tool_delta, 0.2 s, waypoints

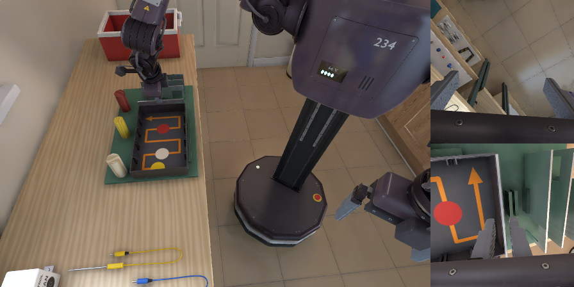R -196 569 628, -3 96 30, -9 -30 95, 18. L 272 393 110, 0 100 0, 84 0 -54, 110. Base. Camera 1500, 1 80 59, 100 -1 0

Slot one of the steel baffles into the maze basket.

R500500513 L500500500500500500500 B500500500
